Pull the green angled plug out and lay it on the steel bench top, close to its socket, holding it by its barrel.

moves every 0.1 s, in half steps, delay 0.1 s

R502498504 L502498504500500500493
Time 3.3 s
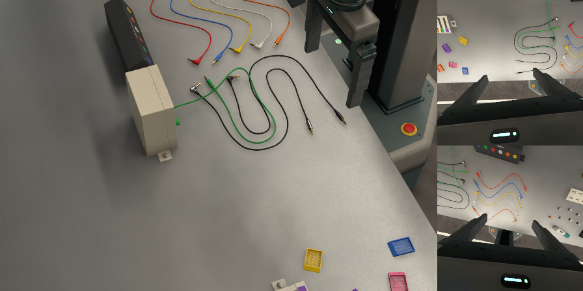C553 R498723570500600500457500590128e457670642 L547731460500600500457500590128e632661461

L490502502501500502500
L470512500505500507484
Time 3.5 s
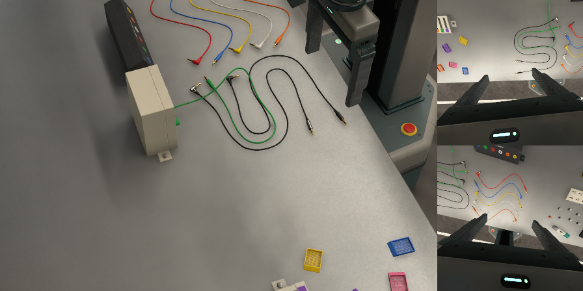C553 R498723570500600500457500590128e457670642 L546731460500600500457500590121e632661461

L440524497509500511500
L413536496514498518482
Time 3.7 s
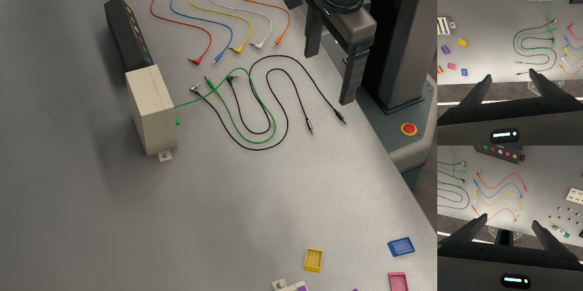C553 R498723570500600500457500590128e457670642 L544732460499600501457498590107e631661461

L391548494516498523500
L374556495521498528480
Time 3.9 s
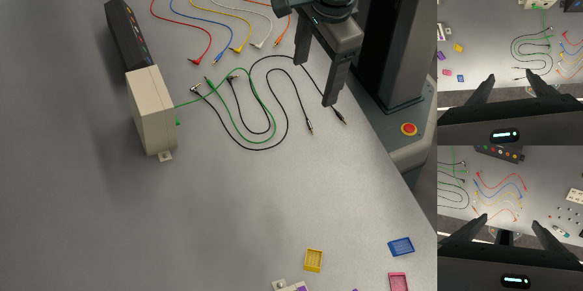C553 R498723570500600500457500590128e457670642 L537735460494600505457493590089e627660460

L366562496522498532500
L361566500526498535478
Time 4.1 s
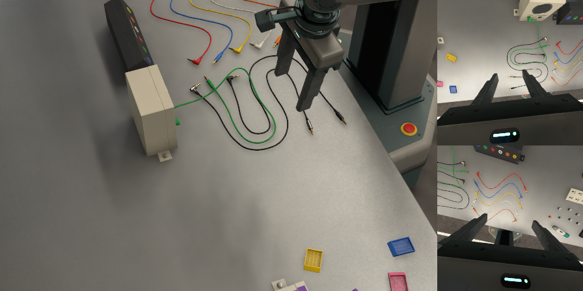C553 R498723570500600500457500590128e457670642 L527740459487599511458485589069e622661459

L361568505527498538500
L363572510528498540485
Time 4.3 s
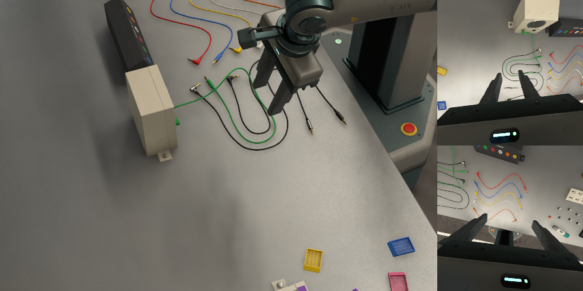C553 R498723570500600500457500590128e457670642 L516745459479596518459475588047e615663457

L367572515529496542500
L374572521530496544500
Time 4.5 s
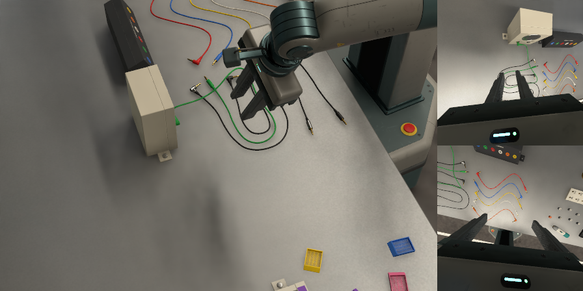C553 R498723570500600500457500590128e457670642 L506751460470592525462464585032e610667455

L387568526529496542500
L405562527528496540500
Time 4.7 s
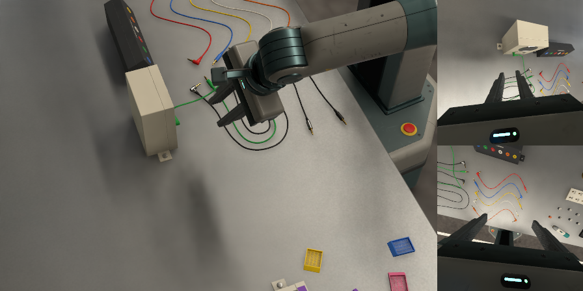C553 R498723570500600500457500590128e457670642 L496757461460586533466453581032e605673453

L427554527522496532500
L446546525514498522500e466550493
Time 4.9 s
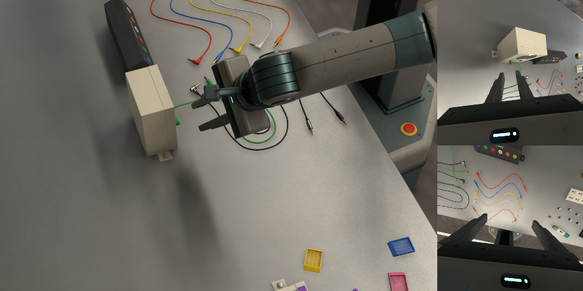C553 R498723570500600500457500590128e457670642 L488762464452579539470444577032e601680452

L463534520e467522499
L475522517e468504503
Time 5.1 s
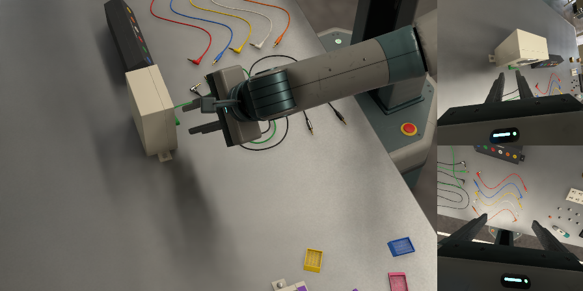C553 R498723570500600500457500590128e457670642 L484766465447574541473439575032e599685451

hold
hold
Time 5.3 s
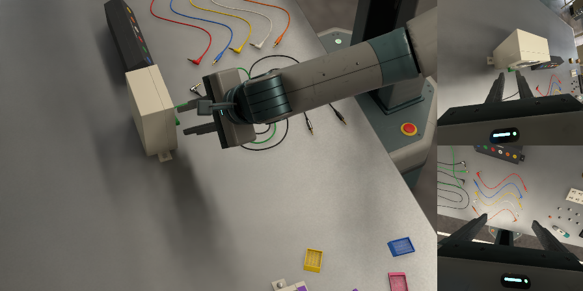C553 R498723570500600500457500590128e457670642 L482768466446573542474439575032e597685451

hold
L502498504
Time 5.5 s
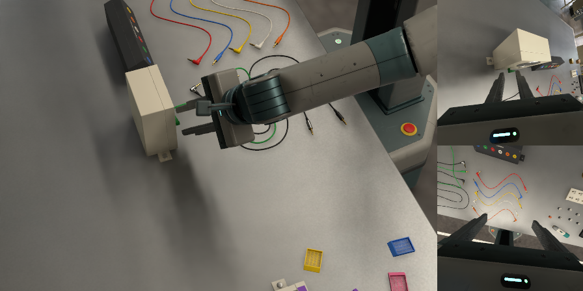C553 R498723570500600500457500590128e457670642 L482768467446573542474438574032e596685451

hold
hold
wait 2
